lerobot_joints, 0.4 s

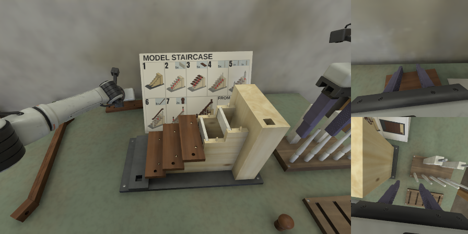R joints 119 74 -100 109 -77 104 36, 389 -380 909, 0 0 -100, 0 -100 0, 68. L joints 77 16 -91 47 -140 44 62, 802 193 745, 76 9 -64, 12 -99 0, 47. Torso joints 218. Base. Head -5 42. Camera 153 -7 1194, 74 -6 -67, -8 -100 0
{"right_j1.pos": 119.2, "right_j2.pos": 74.0, "right_j3.pos": -100.4, "right_j4.pos": 108.8, "right_j5.pos": -76.5, "right_j6.pos": 104.0, "right_j7.pos": 35.9, "right_grip.pos": 53, "left_j1.pos": 77.2, "left_j2.pos": 16.0, "left_j3.pos": -91.4, "left_j4.pos": 47.1, "left_j5.pos": -139.7, "left_j6.pos": 44.0, "left_j7.pos": 61.9, "left_grip.pos": 37, "t1.pos": 217.9, "forward.pos": 0.0, "left.pos": 0.0, "turn_left.pos": 0.0, "pan.pos": -4.7, "tilt.pos": 42.0}

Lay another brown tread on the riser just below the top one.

{"right_j1.pos": 119.1, "right_j2.pos": 74.0, "right_j3.pos": -100.4, "right_j4.pos": 108.8, "right_j5.pos": -76.6, "right_j6.pos": 104.0, "right_j7.pos": 35.9, "right_grip.pos": 53, "left_j1.pos": 77.6, "left_j2.pos": 27.8, "left_j3.pos": -94.2, "left_j4.pos": 69.5, "left_j5.pos": -145.8, "left_j6.pos": 51.2, "left_j7.pos": 72.9, "left_grip.pos": 37, "t1.pos": 218.0, "forward.pos": 0.0, "left.pos": 0.0, "turn_left.pos": 0.0, "pan.pos": -4.7, "tilt.pos": 42.0}
